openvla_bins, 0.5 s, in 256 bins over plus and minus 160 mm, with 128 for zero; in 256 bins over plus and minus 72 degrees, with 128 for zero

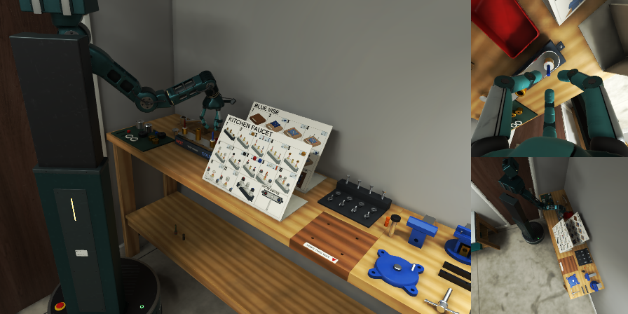R -105 -146 1653, -5 89 45, -38 40 -83, 33, tips 0 -25 153, 22 12 153, -22 12 152. Base. Camera 791, 5 -89 -45

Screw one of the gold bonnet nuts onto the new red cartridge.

95 98 131 129 121 125 80 128 122 128 132 130 128 123 130 127 128 128 128
